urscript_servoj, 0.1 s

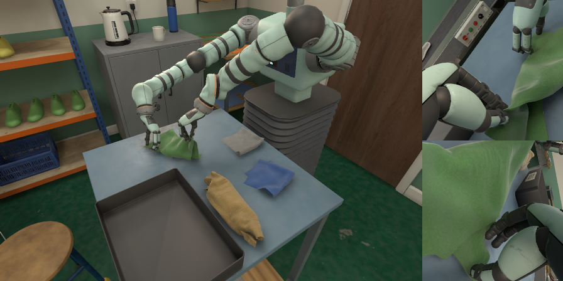R joints 78 17 -41 26 -105 72 59, 684 -48 13, 36 11 -93, -17 98 5, 33, tips 12 17 104, 18 63 105, 4 62 105. L joints 123 42 -126 100 73 -41 105, 580 81 92, 0 0 -100, -98 17 0, 0, tips 13 -31 105, 18 -41 105, 5 -40 105. Torso joints 202. Base. Camera 854 686 576, -41 -68 -60, -85 52 -1
servoj([1.3654, 0.3014, -0.7144, 0.4592, -1.8299, 1.2642, 1.0229]) # right
rq_move(150) # right
set_thumb([0.012, 0.017, 0.104]) # right
set_index([0.018, 0.063, 0.105]) # right
set_middle([0.004, 0.062, 0.105]) # right
servoj([2.1407, 0.7303, -2.2013, 1.7407, 1.2707, -0.7101, 1.8375]) # left
rq_move(255) # left
set_thumb([0.013, -0.031, 0.105]) # left
set_index([0.018, -0.041, 0.105]) # left
set_middle([0.005, -0.040, 0.105]) # left
set_torso([0.202])
set_base([0.000, 0.000, 0.0000])

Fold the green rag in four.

servoj([1.3695, 0.2910, -0.7165, 0.4357, -1.8306, 1.2622, 1.0114]) # right
rq_move(166) # right
set_thumb([0.013, 0.021, 0.104]) # right
set_index([0.018, 0.061, 0.105]) # right
set_middle([0.004, 0.058, 0.105]) # right
servoj([2.1406, 0.7296, -2.2018, 1.7373, 1.2747, -0.7081, 1.8327]) # left
set_thumb([0.016, -0.064, 0.088]) # left
set_index([0.015, -0.021, 0.094]) # left
set_middle([0.004, -0.031, 0.100]) # left
set_base([0.000, 0.000, 0.0001])
